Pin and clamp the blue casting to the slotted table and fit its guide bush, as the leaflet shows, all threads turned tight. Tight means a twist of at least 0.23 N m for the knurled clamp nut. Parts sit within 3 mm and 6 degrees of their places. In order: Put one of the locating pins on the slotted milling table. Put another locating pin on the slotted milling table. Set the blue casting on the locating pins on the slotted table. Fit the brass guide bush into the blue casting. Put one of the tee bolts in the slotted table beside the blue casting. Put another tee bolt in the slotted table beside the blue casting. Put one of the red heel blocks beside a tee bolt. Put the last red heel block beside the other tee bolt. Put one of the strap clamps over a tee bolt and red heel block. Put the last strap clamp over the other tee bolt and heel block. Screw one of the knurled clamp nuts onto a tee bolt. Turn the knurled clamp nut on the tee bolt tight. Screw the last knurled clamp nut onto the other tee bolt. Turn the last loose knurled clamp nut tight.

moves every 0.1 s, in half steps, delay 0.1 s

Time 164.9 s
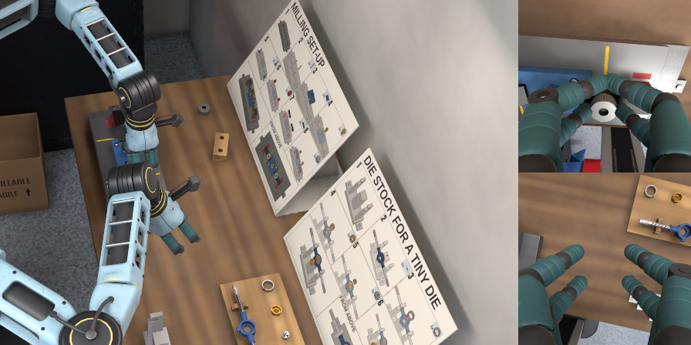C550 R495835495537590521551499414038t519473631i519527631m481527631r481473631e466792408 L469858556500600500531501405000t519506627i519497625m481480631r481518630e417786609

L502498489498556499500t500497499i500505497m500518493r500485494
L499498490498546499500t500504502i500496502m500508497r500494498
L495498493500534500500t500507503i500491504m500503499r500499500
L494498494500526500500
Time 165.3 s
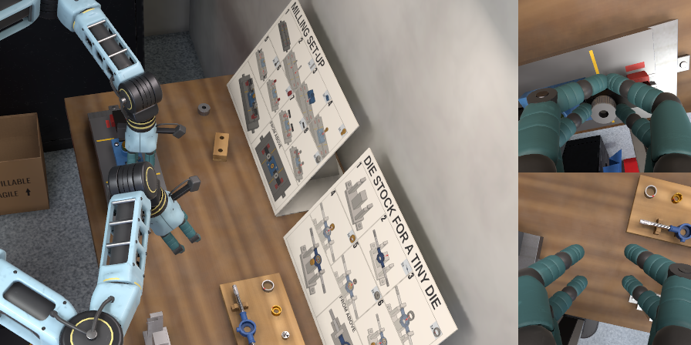C550 R495835495537590521551499414038t519473631i519527631m481527631r481473631e466792408 L470858555500600500499500400000t519508628i519495626m481479631r481519630e418786609

L496498495500522500500t500497499i500504499m500514496r500490497
L498500496500520500500t500482491i500523486m500531486r500472487
L498500496500522500500t500473483i500536472m500544473r500460474
L497500494500534500500i500530475m500543472r500460474
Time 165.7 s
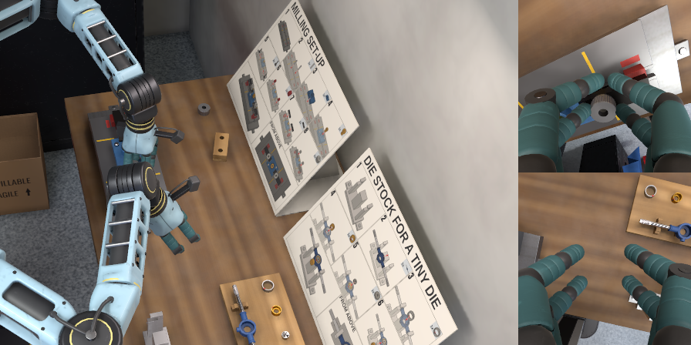C550 R495835495537590521551499414038t519473631i519527631m481527631r481473631e466792408 L470858554500600500485500401000t519507628i519495626m481479631r481519630e418787608

L496498491500546500500t500485491i500522484m500535480r500467481
L494498490500554500500t500491495i500514491m500527487r500476488e507496495
L492498490500554500500t500498499i500505497m500518493r500485494e506494494
L491498495500538500500t500504502i500496502m500508498r500495498
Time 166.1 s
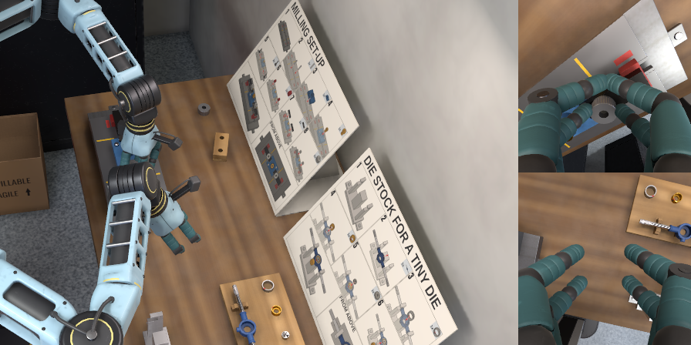C550 R495835495537590521551499414038t519473631i519527631m481527631r481473631e466792408 L470858553500600500463500407000t519506627i519496625m481480630r481518630e419786608

Lt500507503i500491504m500503499r500500499
L491500499500508500500
L493500500t500497499i500504499m500513496r500489497
Lt500482491i500523486m500531486r500472487
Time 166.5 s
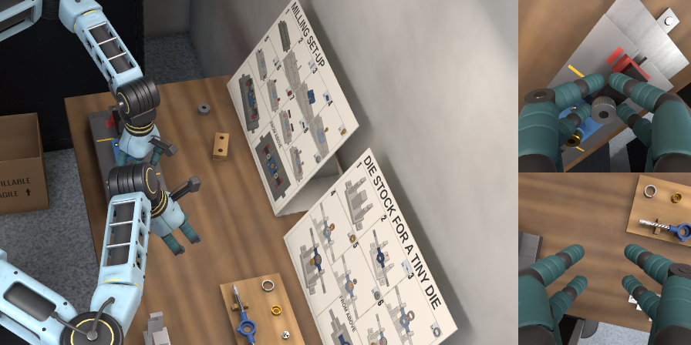C550 R495835495537590521551500414038t519473631i519527631m481527631r481473631e466791407 L469858552500600500448500415006t519512629i519490628m481478631r481520630e419786608

Lt500473483i500536472m500543473r500460475
Lt500479486i500530476
Lt500487494i500520488m500532484r500471486
Lt500506505i500494504m500492500r500511500
Li500495504m500488500r500510500
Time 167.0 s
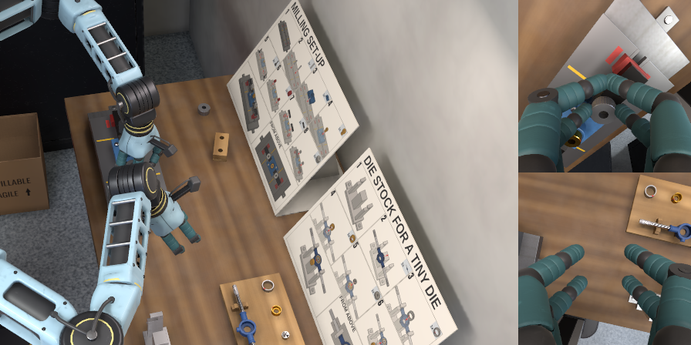C550 R495835495537590521551500414038t519473631i519527631m481527631r481473631e466791408 L469858552500600500447500415000t519506627i519497625m481480631r481518630e419786608

Lt500504503i500495504r500509499
Lt500501501i500495503r500508499
Li500497502m500501500r500501500
Lt500499500m500504500r500499501
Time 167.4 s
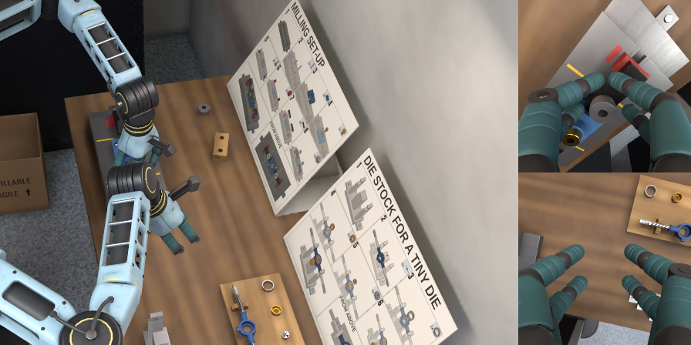C550 R495835495537590521551499414038t519473631i519527631m481527631r481473631e466791408 L469858552500600500447500415004t519511631i519491630m481469631r481527629e419786608

Lm500505500r500497502
Lt500499500i500501501
L497498501
Li500501500
hold
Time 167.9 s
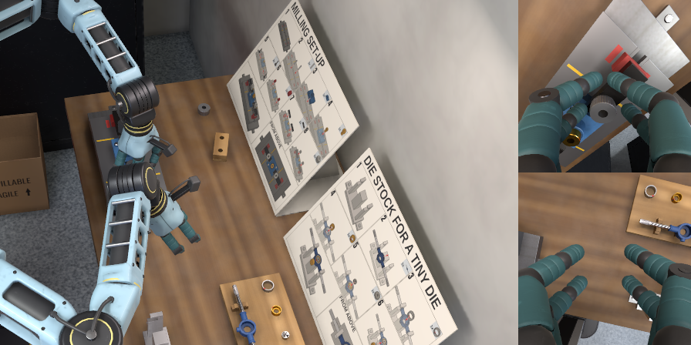C550 R495835495537590521551499414038t519473631i519527631m481527631r481473631e466791408 L469858552500600500448500415004t519510631i519491631m481474631r481526631e419786608

hold
L500500507500454500500
L502500517500410500500
L501500522500376500500
L498498522500366500500
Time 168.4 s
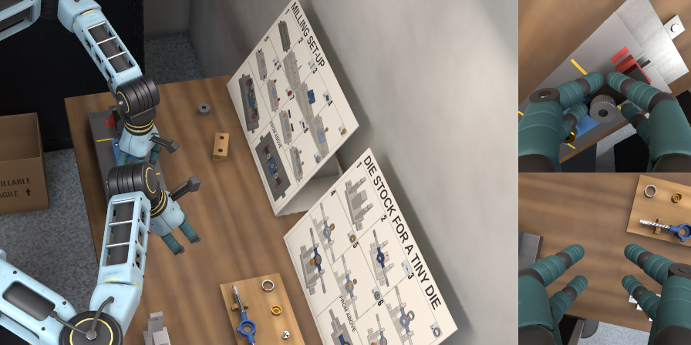C550 R495835495537590521551500414038t519473631i519527631m481527631r481473631e466791408 L469858553500600500467500406003t519510631i519491631m481474631r481526631e419786608

L494498522500364500500e489498510
L491500520500364500500e489496510
L487500518500364500500
L484498516500364500500
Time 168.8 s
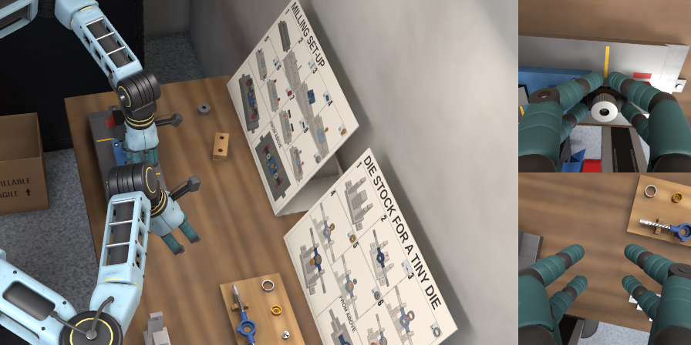C550 R495835495537590521551499414038t519473631i519527631m481527631r481473631e466792408 L469858557500600500544500410003t519510631i519491631m481474631r481526631e416786610

L481498512500364500500
L479498508500364500500
L476500505500364500500
L477500500500364500500e493500505
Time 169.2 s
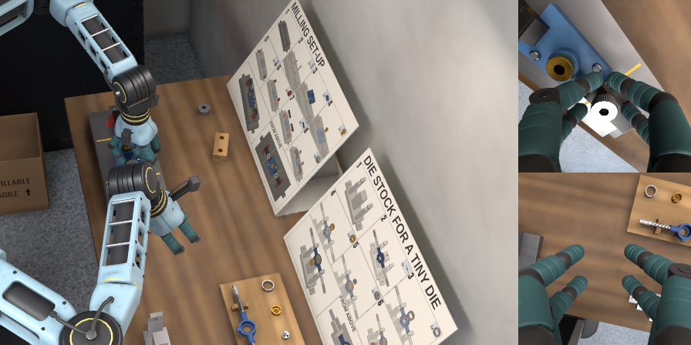C550 R495835495537590521551499414038t519473631i519527631m481527631r481473631e466792408 L466858560500600500595499469003t519510631i519491631m481474631r481526631e413787613

L477500496499366502500
L479500492499366502500
L479500488499364502500
L483500485500364500500
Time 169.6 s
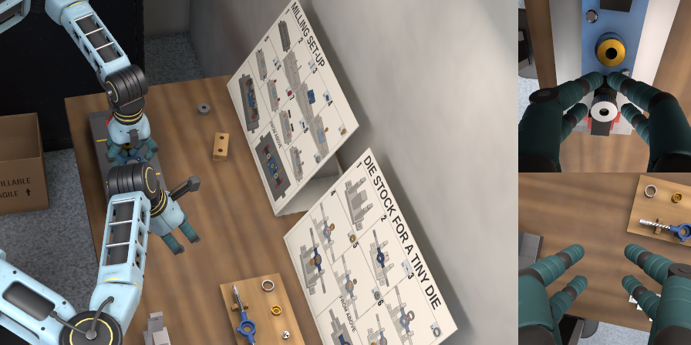C550 R495835495537590521551499414038t519473631i519527631m481527631r481473631e466792408 L463858559500600500588500547003t519510631i519491631m481474631r481526631e411787614

L485498482500364500500e509504493
L491498481500364500500e512502491
L494498478499364502500e515500490
L499500478499372502500
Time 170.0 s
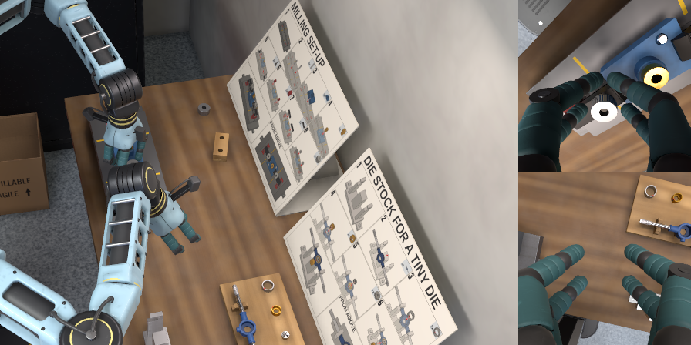C550 R495835495537590521551499414038t519473631i519527631m481527631r481473631e466792408 L460858557501600500528500596003t519510631i519491631m481474631r481526631e411788614

L499500486500408500500
hold
L498498496
L497498498498496499500
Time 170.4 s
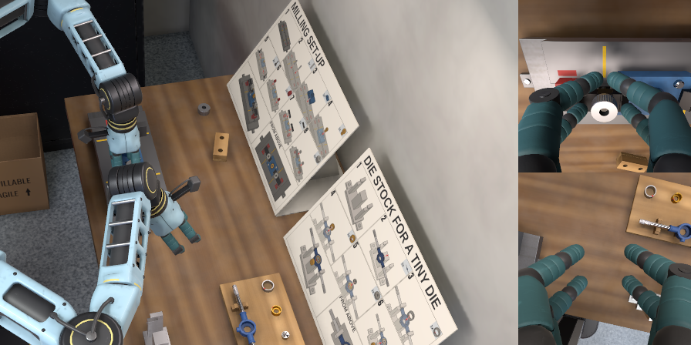C550 R495835495537590521551499414038t519473631i519527631m481527631r481473631e466792408 L461858554500600500469500595003t519510631i519491631m481474631r481526631e413788612

hold
hold
hold
Lt500502500i500497500m500511500r500488500
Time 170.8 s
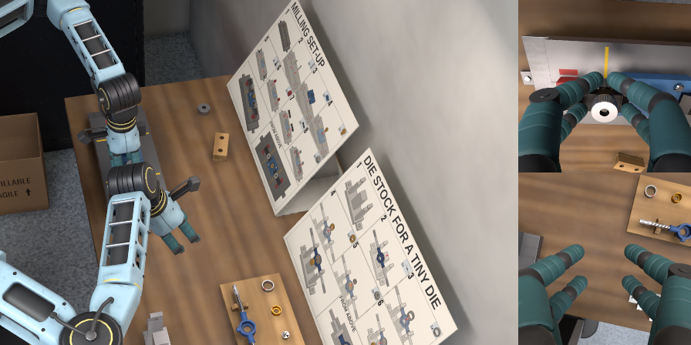C550 R495835495537590521551499414038t519473631i519527631m481527631r481473631e466792408 L460858554500600500467500595003t519510631i519491631m481474631r481526631e413788612

hold
Lm500511500r500488500
Lt500497499i500504499m500502499r500497499
Lt500491497i500513495m500510496r500489495
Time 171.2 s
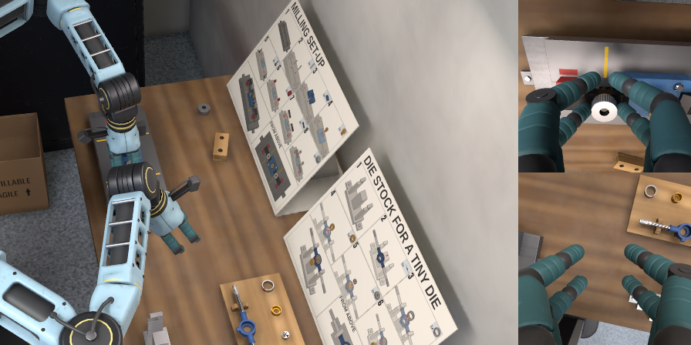C550 R495835495537590521551499414038t519473631i519527631m481527631r481473631e466792408 L460858554500600500467500595007t519512631i519488631m481479632r481520632e413788612

Lt500486494i500520491m500519492r500480491
Lt500487494i500519490m500521491r500478490
L498498499500502500500t500493496i500512494m500516494r500483493
L498498499500504500500t500500499i500501499m500505498r500494498
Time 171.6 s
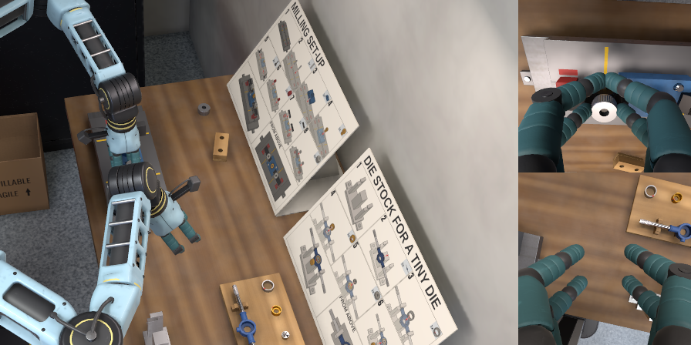C550 R495835495537590521551499414038t519473631i519527631m481527631r481473631e466792408 L460858554500600500468500595000t519506629i519495629m481480631r481520631e413788612

L497498501500506500500t500502500i500499500m500502499r500497498
L499498502500512500500i500498500r500496499
L498500503500522500500i500499500m500503499
L497500505500536500500t500497499i500505498m500509497r500490497
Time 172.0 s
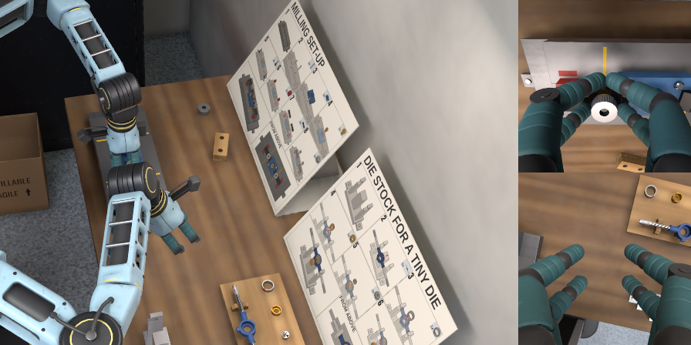C550 R495835495537590521551499414038t519473631i519527631m481527631r481473631e466792408 L460858554500600500472500596000t519508629i519493629m481479631r481521631e413788613

L498500508500550500500t500488494i500518490m500522491r500477490
L498498508500558500500t500480489i500529480m500534482r500465481
L499498509501560498500t500483490i500525483m500532484r500467483
L499498509501562498500t500490495i500516490m500523491r500476490
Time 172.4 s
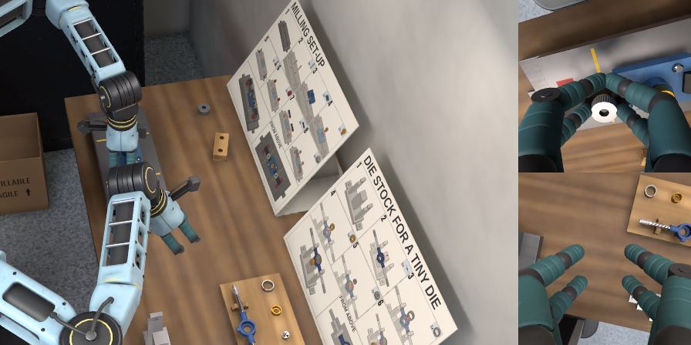C550 R495835495537590521551499414038t519473631i519527631m481527631r481473631e466792408 L460858555500600499500501600000t519506628i519496628m481480630r481519630e412789613

L501498510501564498500t500497498i500507496m500513496r500486495
L499498509500564500500t500503501i500497501m500503499r500496499
L500498507500564500500t500504501i500496501m500503499r500497499e500492500
L502500508500562500500m500503499
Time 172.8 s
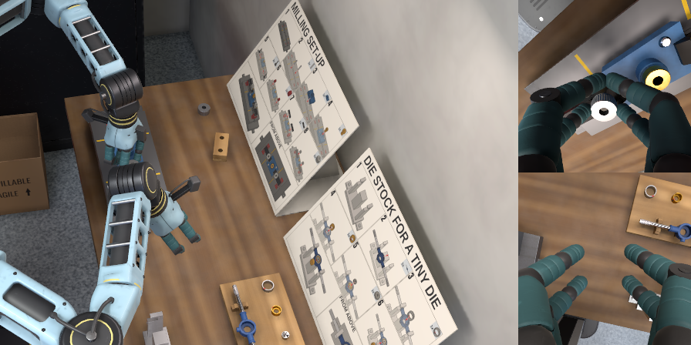C550 R495835495537590521551499414038t519473631i519527631m481527631r481473631e466792408 L461858557500600499536500593000t519508629i519494629m481479631r481520631e411788614

L502500508500562500500t500497499i500505498m500510497r500489497
L505500507500562500500t500485493i500521488m500526489r500473488
L505498507500562500500t500476485i500533474m500540476r500460475
L506498506501562498500i500530476r500461476
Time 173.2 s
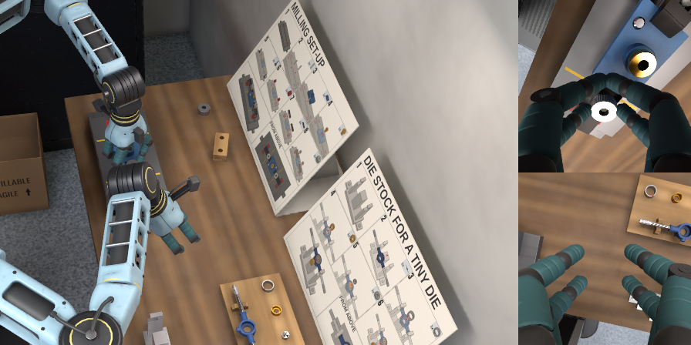C550 R495835495537590521551499414038t519473631i519527631m481527631r481473631e466792408 L462858558500600499567501574000t519506628i519496628m481479630r481519631e411787614

L506498506501562498500t500485491i500522484m500532484r500469483
L506498506501564498500t500492495i500514491m500523490r500477490
L505498503500560500500t500499499i500504497m500513496r500487496
L503498502500544500500t500505502i500495502m500503499r500497499
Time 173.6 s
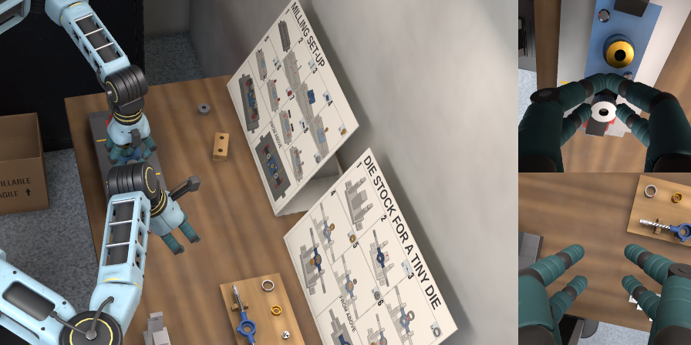C550 R495835495537590521551499414038t519473631i519527631m481527631r481473631e466792408 L463858559500600500589500545000t519507628i519496627m481480630r481519630e411788614

Lt500505502i500494502r500497499
Lm500503499
Lt500491496i500513493m500520493r500480492
Lt500479488i500529480m500535482r500464481
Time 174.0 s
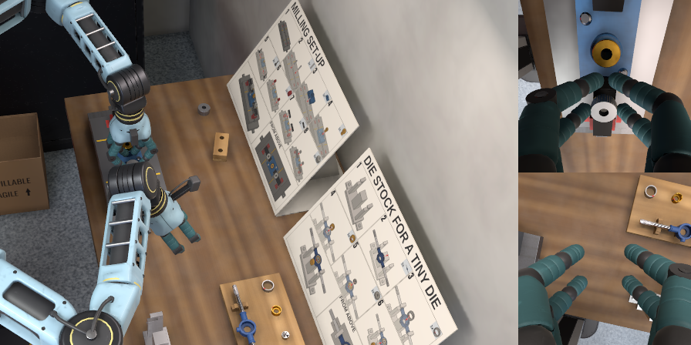C550 R495835495537590521551499414038t519473631i519527631m481527631r481473631e466792408 L463858560500600500595500532001t519510629i519493628m481479631r481520631e411788614

Lt500474483i500535472m500542473r500458472
Lt500481488i500527479m500538478r500462477
Lt500487493i500519487m500531485r500469484
Lt500506504i500492504m500490500r500509500
Lr500511500
Lt500504503i500493504m500490499r500510499
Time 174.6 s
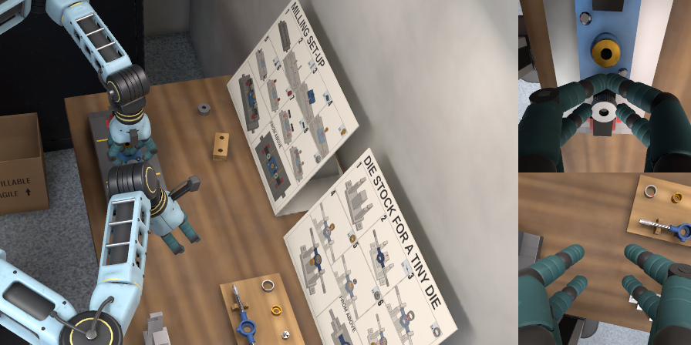C550 R495835495537590521551499414038t519473631i519527631m481527631r481473631e466792408 L463858560500600500595500532000t519507628i519496627m481480630r481520630e411788614

Li500496503m500492500r500508500
L498500499m500499500r500501500
Lt500499500m500503501r500497501
hold
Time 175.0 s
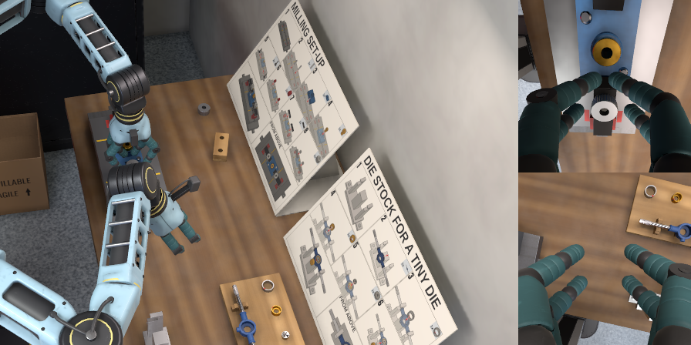C550 R495835495537590521551499414038t519473631i519527631m481527631r481473631e466792408 L463858560500600500595500532006t519511631i519489631m481470630r481529630e411787614

Li500501500m500504501
hold
Lt500499500
Li500501500
hold
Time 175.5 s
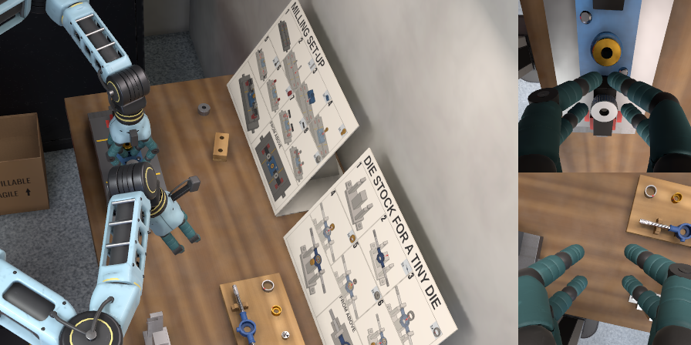C550 R495835495537590521551499414038t519473631i519527631m481527631r481473631e466792408 L463858560500600500595500532004t519510631i519490631m481475631r481526631e411788614

hold
L492498498500456500500e504494498
L485498494501412498500
L483498490503380499500
L483498485500370500500
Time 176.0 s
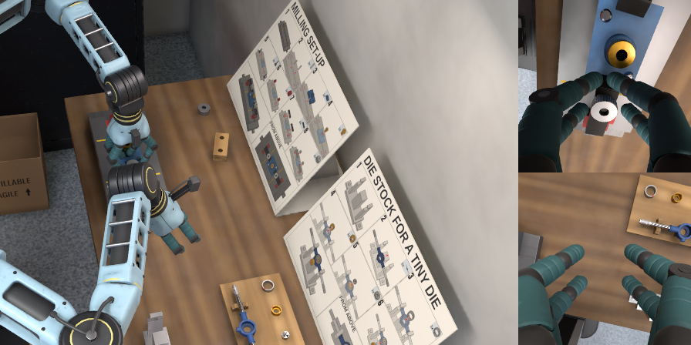C550 R495835495537590521551499414038t519473631i519527631m481527631r481473631e466792408 L462858559500600500581500559003t519510631i519491631m481475631r481526631e411787614

L488500481500368500500
L491500481500366500500
L494500478500366500500e511506493
L498498480498374499500e512502491
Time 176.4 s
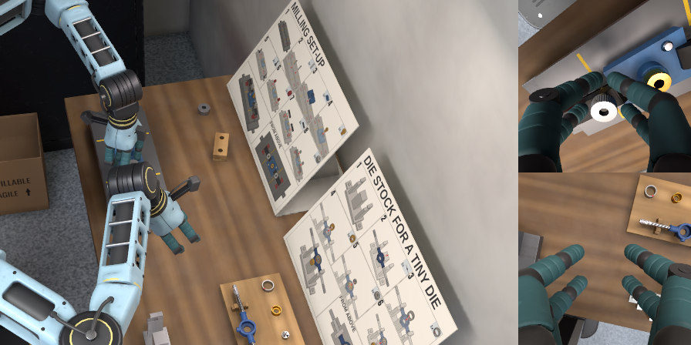C550 R495835495537590521551499414038t519473631i519527631m481527631r481473631e466792408 L460858556500600501517499599003t519510631i519491631m481475631r481526631e412788613

L497500485498410499500
L498500492
hold
hold
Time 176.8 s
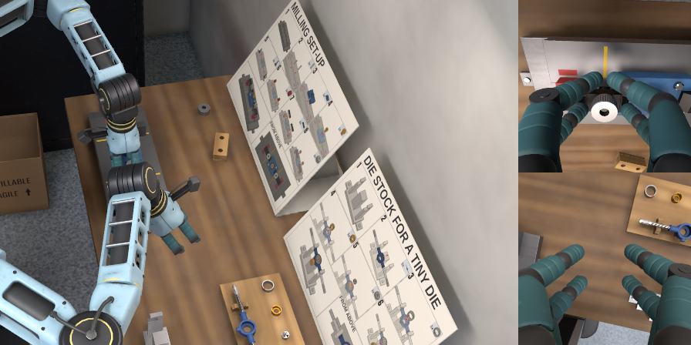C550 R495835495537590521551499414038t519473631i519527631m481527631r481473631e466791408 L460858554500600500468500595003t519510631i519491631m481475631r481526631e413789612

hold
Lt500502500i500497500m500506500r500494500
Lm500512500r500488500
Lt500502500m500512500r500488500
Lt500497499i500504499m500503499r500498499
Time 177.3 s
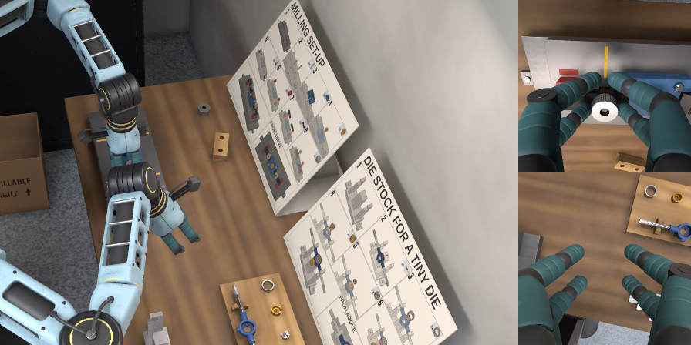C550 R495835495537590521551499414038t519473631i519527631m481527631r481473631e466791408 L460858554500600500468500595007t519511631i519488631m481479632r481521632e413789612

Lt500491497i500514495m500511495r500489496
Lt500485493i500522489m500520490r500480490
Lt500487494i500520489m500522490r500478491
Lt500492496i500513493m500517493r500484493
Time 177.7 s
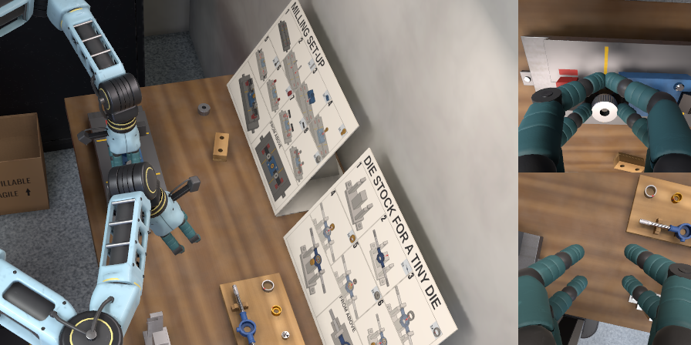C550 R495835495537590521551499414038t519473631i519527631m481527631r481473631e466791408 L460858554500600500468500595000t519506629i519495629m481480631r481520631e413789612

L497498501500502500500t500500499i500502499m500507498r500494498
L497498501500506500500t500503501i500498500m500503499r500498499
L496498502500512500500m500503499
L498498503500522500500
L497498505500536500500t500497499i500505498m500509497r500492498
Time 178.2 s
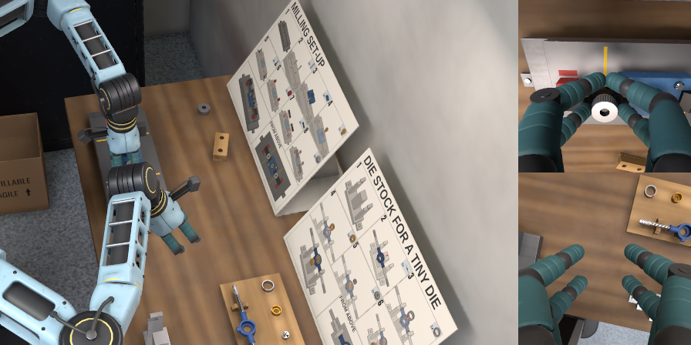C550 R495835495537590521551499414038t519473631i519527631m481527631r481473631e466791408 L460858554500600500471500596000t519508630i519493629m481479631r481521631e413789612

L498498508500550500500t500488494i500517491m500522491r500479492
L497500510500558500500t500481489i500527482m500533483r500468484
L498500511500560500500t500485491i500523485m500529486r500471486
L498498511500562500500t500492496i500513492m500520492r500481492
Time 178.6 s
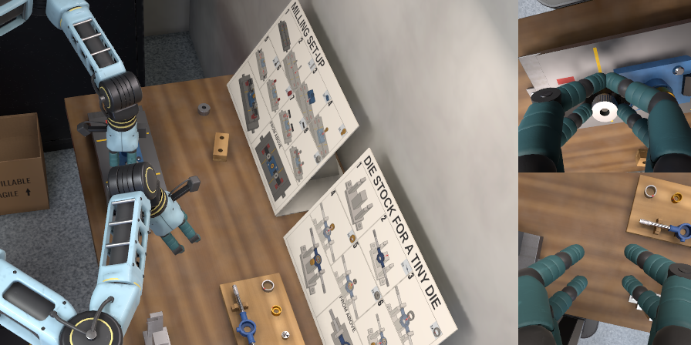C550 R495835495537590521551499414038t519473631i519527631m481527631r481473631e466791408 L460858555500600500496500600000t519506629i519496628m481480631r481520631e412788613

L498498511500562500500t500499499i500503498m500510497r500491497
L499498509501564498500t500504501i500496501m500503499r500499499
L501500510501562498500m500503499e500494500
L502500508500562500500e500494500
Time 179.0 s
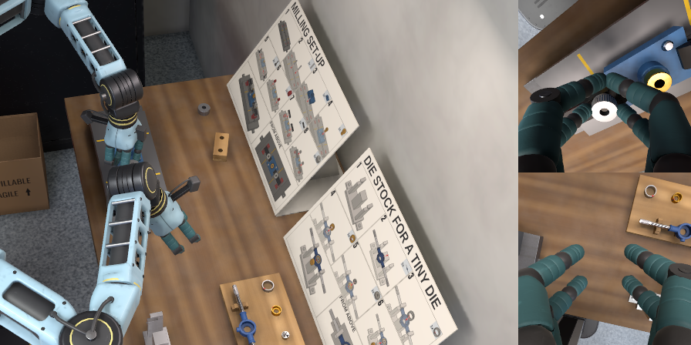C550 R495835495537590521551499414038t519473631i519527631m481527631r481473631e466791408 L460858557500600500532500595000t519508629i519495628m481480631r481521630e411788614

L504500509500562500500t500491496i500513493m500519493r500481494
L505498507500562500500t500480489i500528481m500534482r500466483
L505498507500562500500t500475484i500534472m500542473r500459474
L505498507500562500500t500482489i500526481m500536480r500466481
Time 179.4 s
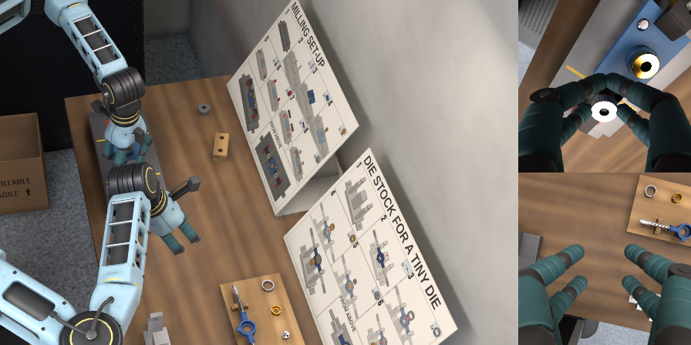C550 R495835495537590521551499414038t519473631i519527631m481527631r481473631e466792408 L461858558500600500564500577000t519507628i519496627m481480631r481519630e411788614

L505498507500564500500t500488493i500517488m500528487r500474488
L502498508501564498500t500495497i500509495m500519493r500484494
L503498506501560498500t500501500i500499500m500509497r500493498
L502498504501542498500t500505502i500494502m500503499r500499500
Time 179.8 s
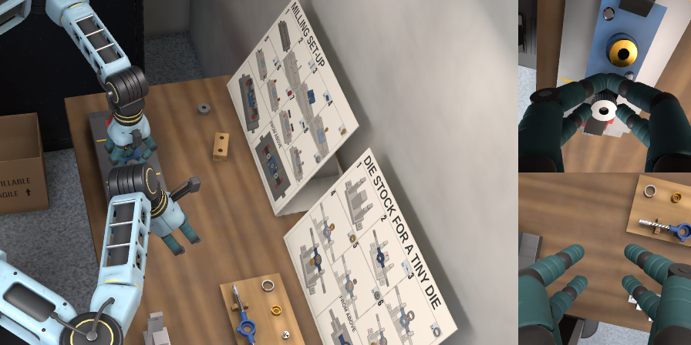C550 R495835495537590521551500414038t519473631i519527631m481527631r481473631e466792407 L463858559500600500587501549000t519507628i519496627m481480631r481519630e411788614

L503500499500524500500i500494502
hold
Lt500490495i500513493m500520492r500481493
Lt500479488i500529480m500536481r500465482
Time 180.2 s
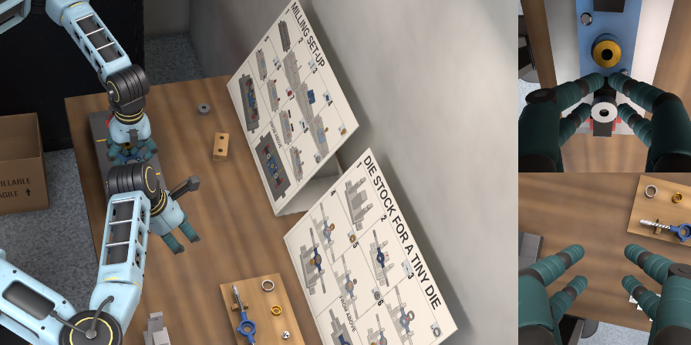C550 R495835495537590521551499414038t519473631i519527631m481527631r481473631e466792408 L463858560500600500595500532004t519511630i519491629m481479631r481521631e411788614

Lt500475484i500535472m500542473r500459474
L498498499t500481488i500527479m500538477r500463478
Lt500487493i500519487m500531485r500470485
Lt500506504i500492504m500497499r500505499
Li500493504m500489500r500511500
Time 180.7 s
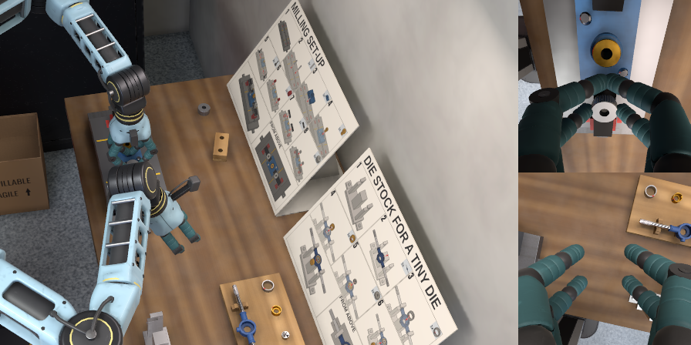C550 R495835495537590521551499414038t519473631i519527631m481527631r481473631e466792408 L463858560500600500595500532000t519507627i519497626m481480630r481519630e411788614

Lt500504503m500490499r500510499
Li500496503m500489499r500510499
Lm500498500r500501500
Lt500499500m500503501r500497501
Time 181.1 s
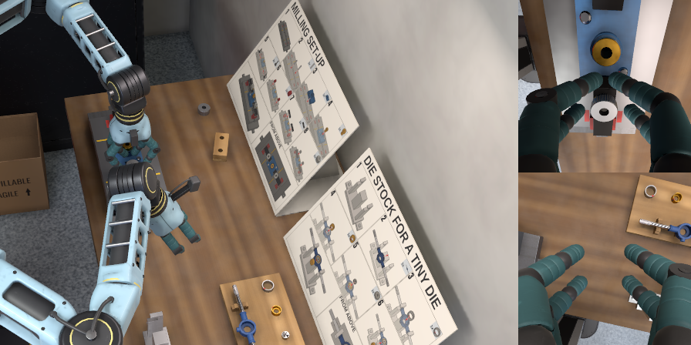C550 R495835495537590521551499414038t519473631i519527631m481527631r481473631e466792408 L464858560500600500595500532006t519511631i519490630m481470630r481530629e412788614

hold
Li500501500m500504501
Lt500499500r500498501
hold
hold
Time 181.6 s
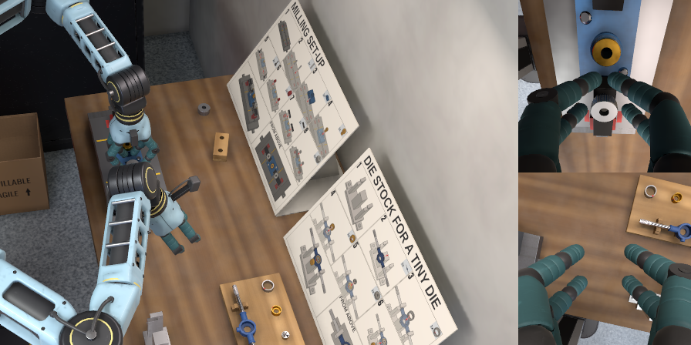C550 R495835495537590521551499414038t519473631i519527631m481527631r481473631e466792408 L463858560500600500595500532004t519510631i519490631m481474631r481526631e411788614

hold
L492500498500456500500e499494502
L486500492501412498500
L482498487501380498500
L483498485500370500500
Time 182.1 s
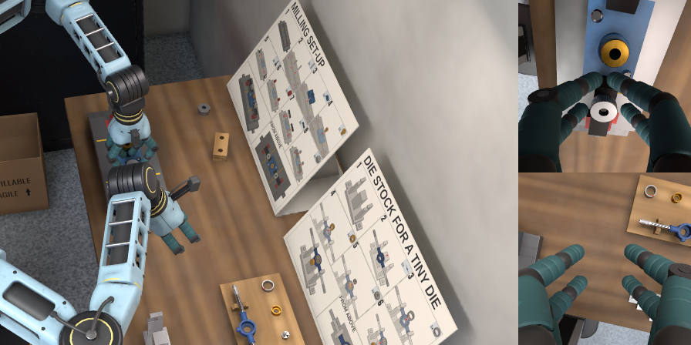C550 R495835495537590521551499414038t519473631i519527631m481527631r481473631e466792408 L463858559500600500586500551004t519510631i519490631m481474631r481525631e411787614

L487498483500368500500
L491500481500366500500e511504493
L494500478500366500500e511504493
L498500480498374499500e511500493
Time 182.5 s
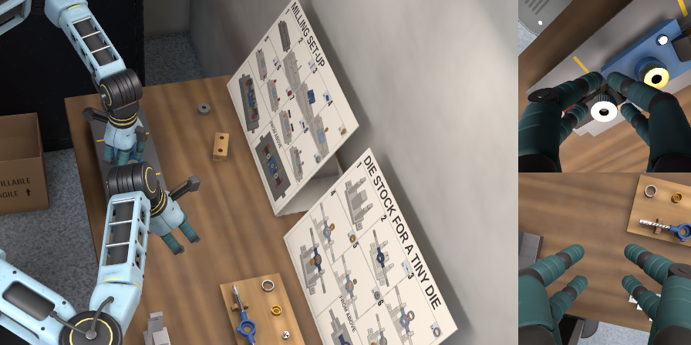C550 R495835495537590521551499414038t519473631i519527631m481527631r481473631e466792408 L460858557500600501526499596004t519510631i519490631m481475631r481525631e412788613

L499498486498410499500e507500495
L498500492500452500500e507502495
hold
hold
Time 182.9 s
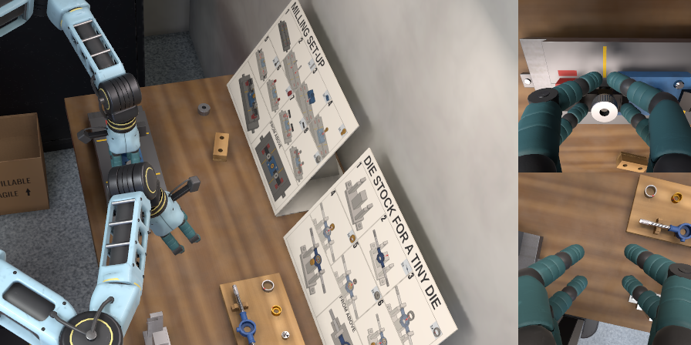C550 R495835495537590521551499414038t519473631i519527631m481527631r481473631e466792408 L460858554500600500469500595004t519510631i519490631m481475631r481525631e413788612

hold
hold
Lt500502500i500498500m500511500r500488500
hold
Lm500512500r500488500
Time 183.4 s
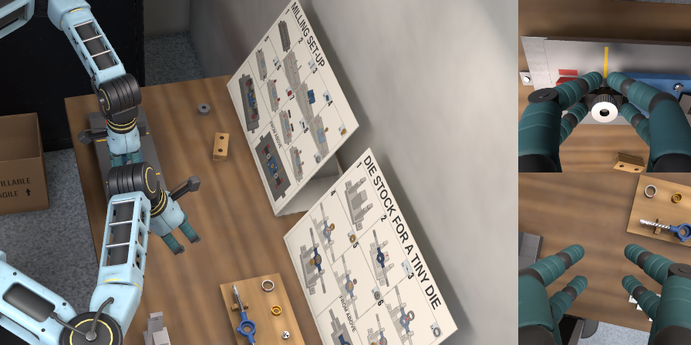C550 R495835495537590521551499414038t519473631i519527631m481527631r481473631e466792408 L460858554500600501468499595004t519510631i519490631m481476631r481524631e414788612

Lt500497499i500505499m500502499r500496498
Lt500491497i500514495m500511495r500488494
Lt500486494i500521490m500520491r500479490
Lt500488494i500519490m500521491r500478490
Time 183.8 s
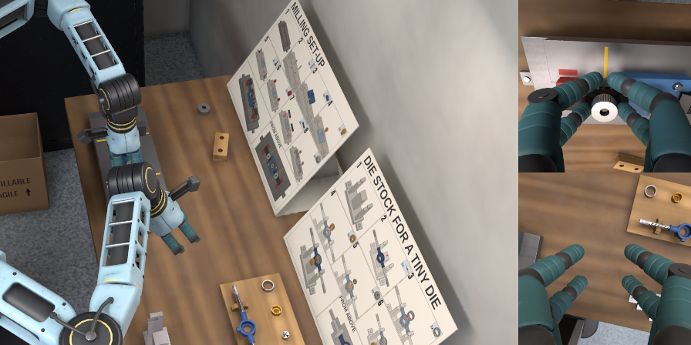C550 R495835495537590521551499414038t519473631i519527631m481527631r481473631e466792408 L460858554500600501468499595000t519508630i519493630m481479632r481521632e414788612

Lt500495498i500508496m500512496r500487495
L497498501500502500500t500502501i500498500m500502499r500497499
L497498501500506500500
L499498502500514500500t500502500
L498498503500522500500t500498499i500503499m500507498r500492498
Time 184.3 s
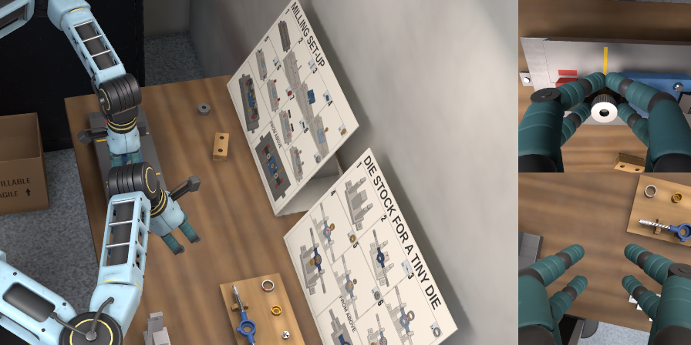C550 R495835495537590521551499414038t519473631i519527631m481527631r481473631e466792408 L460858554500600500469499595000t519508630i519493629m481479631r481521631e413788612

L497498505500536500500t500492496i500512494m500516494r500483494
L498498508500548500500t500485492i500522487m500526488r500473487
L498498508500558500500i500521487m500527488r500473487
L498498508498562499500t500493497i500511494m500517494r500482493
